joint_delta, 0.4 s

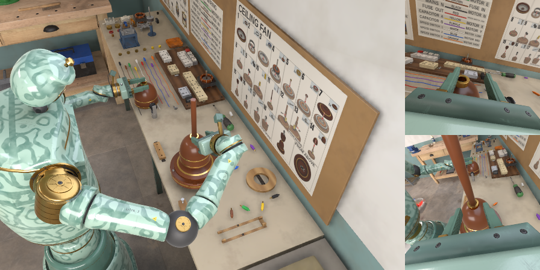R joints 78 33 -66 81 -79 80 -86, 533 -38 245, -15 86 -49, 99 17 0, 48. L joints -19 36 25 101 -36 16 -111, 465 517 126, 100 -1 0, -1 -100 -1, 56. Torso joints 313. Base. Camera 212 -854 1103, 27 67 -70, 93 -38 -1

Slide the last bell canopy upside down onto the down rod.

R501499500499500500500500 L505518508464507527510501 B500500500
